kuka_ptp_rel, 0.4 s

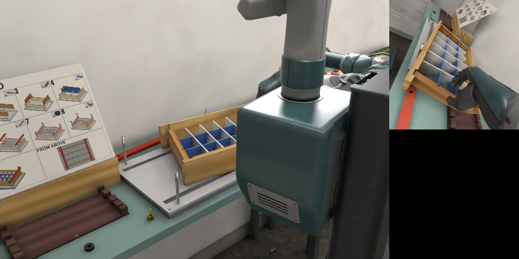R joints 114 98 -114 85 122 -74 -73, 401 -506 108, 4 -1 -100, 58 81 2, 24, tips 15 27 125, 24 67 125, 6 66 126, -10 40 66, -22 39 60. Torso joints 649. Base. Camera -253 630 660, 60 -67 -43, -76 -65 -3

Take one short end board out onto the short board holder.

PTP_REL {A1 -0.48, A2 -0.14, A3 -0.67, A4 -0.21, A5 0.49, A6 0.72, A7 -0.92}
GRIP(24.5)
